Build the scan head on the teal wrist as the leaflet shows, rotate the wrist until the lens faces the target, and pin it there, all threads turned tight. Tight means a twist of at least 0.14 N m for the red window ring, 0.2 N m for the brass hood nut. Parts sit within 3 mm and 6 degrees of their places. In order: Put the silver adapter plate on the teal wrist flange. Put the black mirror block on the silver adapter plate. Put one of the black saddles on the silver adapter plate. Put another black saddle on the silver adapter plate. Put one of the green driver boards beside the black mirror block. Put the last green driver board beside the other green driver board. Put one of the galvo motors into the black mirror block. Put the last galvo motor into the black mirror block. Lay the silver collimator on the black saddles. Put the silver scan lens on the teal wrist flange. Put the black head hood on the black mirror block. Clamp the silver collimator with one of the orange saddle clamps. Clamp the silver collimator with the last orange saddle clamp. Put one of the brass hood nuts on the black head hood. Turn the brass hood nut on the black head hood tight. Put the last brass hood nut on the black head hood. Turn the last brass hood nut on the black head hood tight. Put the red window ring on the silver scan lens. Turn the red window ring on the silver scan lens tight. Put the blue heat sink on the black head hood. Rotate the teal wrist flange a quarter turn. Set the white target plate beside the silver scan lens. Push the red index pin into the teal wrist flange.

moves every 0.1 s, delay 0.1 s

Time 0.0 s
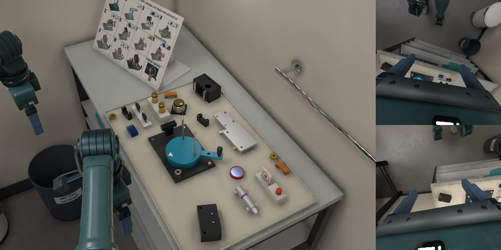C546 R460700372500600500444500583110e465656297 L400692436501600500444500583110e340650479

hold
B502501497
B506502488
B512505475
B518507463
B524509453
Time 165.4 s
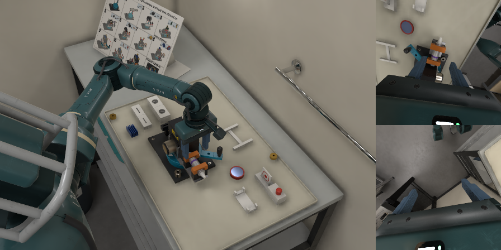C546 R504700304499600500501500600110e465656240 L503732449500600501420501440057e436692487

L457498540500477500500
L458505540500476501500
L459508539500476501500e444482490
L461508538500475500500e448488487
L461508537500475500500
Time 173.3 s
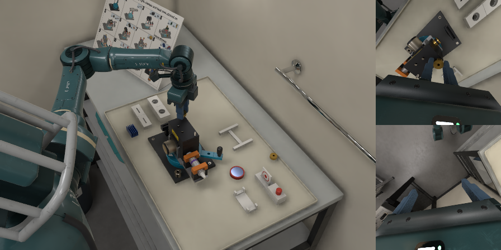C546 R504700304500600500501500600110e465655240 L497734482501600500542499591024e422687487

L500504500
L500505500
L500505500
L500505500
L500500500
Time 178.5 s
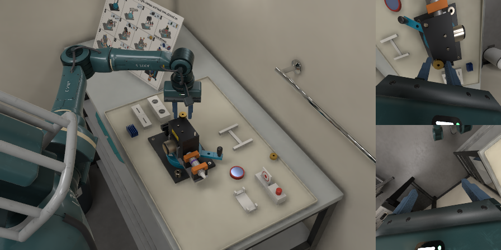C546 R504700304500600500501500600110e465655240 L497736482500600500402500480034e422687487

L500500500501445500500
L500500500501444500500
L500500500500444500500
L500500500500444499500
L500500500500445499500e499503501
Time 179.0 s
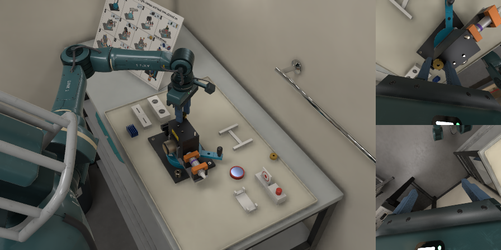C546 R504700304500600500501500600110e465655240 L497736482500600500469500405034e422686487

L500500500500445500500
L500500500500444500500
L500501500500444500500
L500500500500445500500
L500500500500445500500
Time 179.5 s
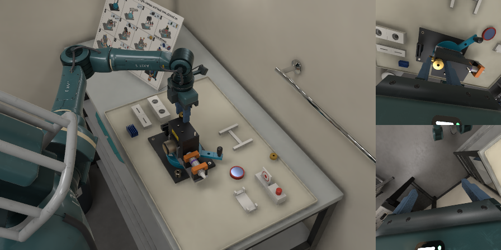C546 R504700304500600500501500600110e465655240 L497736482501600500567499426034e422687487

L500500500500444500500
L500500500500444500500
L500500500500445500500
L500500500500445500500
L500500500500444500500
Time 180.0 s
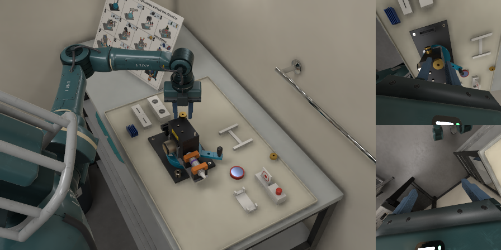C546 R504700304500600500501500600110e465655240 L497736482501600500598499522034e422686487

L500500500500445500500e501504501
L500500500500445500500
L500500500500452500466
L500500500500491500500
L500500500500533500500
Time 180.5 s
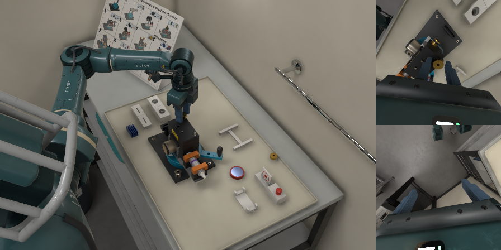C546 R504700304500600500501500600110e465655240 L497736482501600500542499591028e422687487

L500500500500552500500
L500500500500556500500
L500500500500556500500
L500500500500556500500
L500500500500555500500
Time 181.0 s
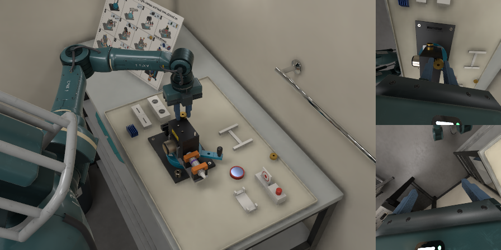C546 R504700304500600500501500600110e465655240 L497736482501600500599499516024e422687487

L500500500500555500500
L500500500500556500500
L500500500500556500500
L501500500500555500500e502504501
L501500500500555500500
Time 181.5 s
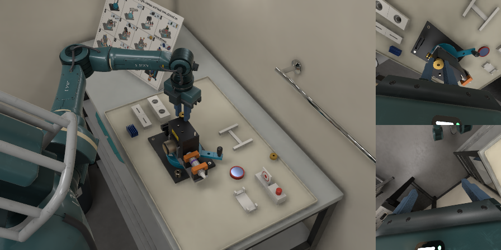C546 R504700304500600500501500600110e465655240 L497736482501600500563499422024e422687487

L501500500500556500500
L501500500500556500500
L501500500500556500500
L501500500500556500500
L501500500500555500500
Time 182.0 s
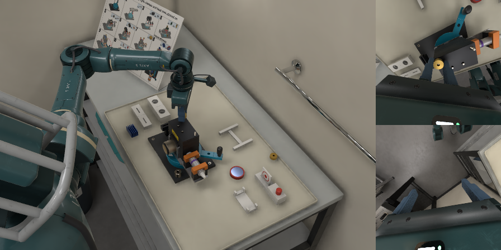C546 R504700304500600500501500600110e465655240 L497736482500600500463500407024e422687487

L501500500500555500500
L501500500500556500500
L501500499500556500500
L501500499500556500500e500503501
L500500499499556500500
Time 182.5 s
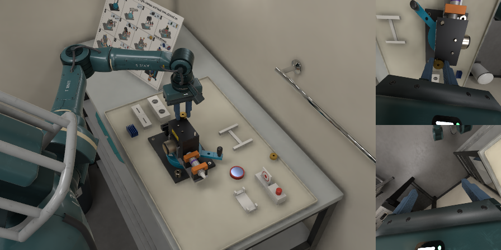C546 R504700304500600500501500600110e465655240 L497736482500600500401501485024e422687487

L500500499499556500500
L500500499500555500500
L500500499500555500500
L500500499500555500500
L500500500500556500500
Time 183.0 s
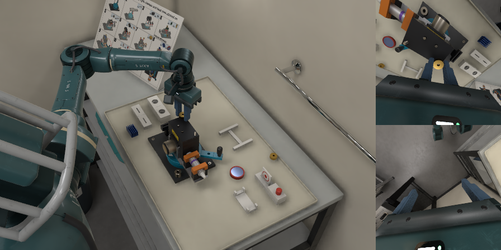C546 R504700304500600500501500600110e465655240 L497736482501600500438500579024e422687487

L500500500500552501500
L500500500500532501500
L500500500500511500500
L500500500500502500500
hold
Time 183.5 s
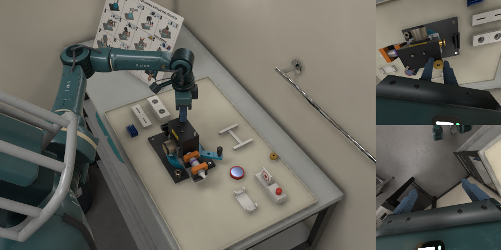C546 R504700304500600500501500600110e465655240 L497736482501600500494500600024e422687487

L500500500500496500510
L500500500500476500500
L500500500500456500500e500503501
L500500500500447500500
L500500500500445500500
